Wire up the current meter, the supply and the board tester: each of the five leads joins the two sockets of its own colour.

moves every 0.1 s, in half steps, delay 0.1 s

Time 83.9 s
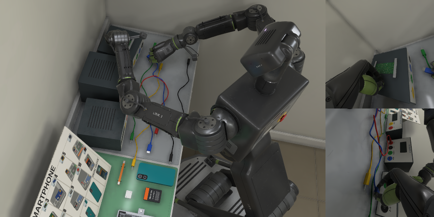C557 R517830534445574538441498419004t516533624i517559625m507545562r490543556l478542551e624764538 L476814531499600508529508405000t516456622i517446624m506456570r490459562l478460556e498775430

R500470500498466501500
R489478505500470500500
R479494508500472500500
R477508509500476500500
R479514508500482500500
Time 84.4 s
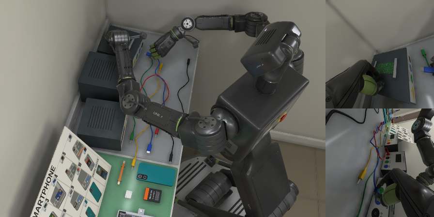C557 R514826535436574521465497406004t516533624i517559625m507545562r490543556l478542551e621771535 L476814531499600508529508405000t516456622i517446624m506456570r490459562l478460556e498775430

R485510506500490500500
hold
R496502501
hold
hold
R496500505502498499500
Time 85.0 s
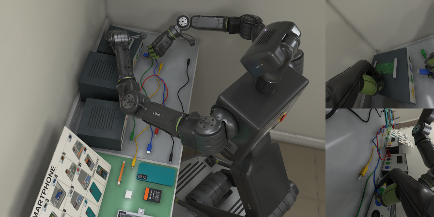C557 R512827535435574518469497405004t516533624i517559625m507545562r490543556l478542551e618773534 L476814531499600508529508405000t516456622i517446624m506456570r490459562l478460556e498775430

R496500508502496499500
R492498510500496500500
R494500512499494498500
R495500513499494498500
R492500513501494497500
